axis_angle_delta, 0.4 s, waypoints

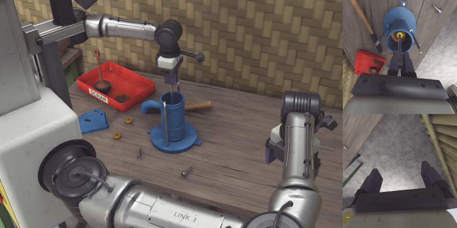R 460 -401 356, 0 0 -100, 0 -100 0, 94. L 567 183 264, 0 0 -100, -87 -49 0, 10. Base. Camera -169 -809 1083, 47 63 -62, 79 -62 -4

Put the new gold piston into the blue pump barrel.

right position: 0.1 0.0 0.1; rotation: 0.55 -0.83 -0.09 0.1
left position: 0.1 0.1 -1.9; rotation: 0.46 0.89 -0.02 0.3; gripper: 0.0
base: 0.0 0.0 0.0
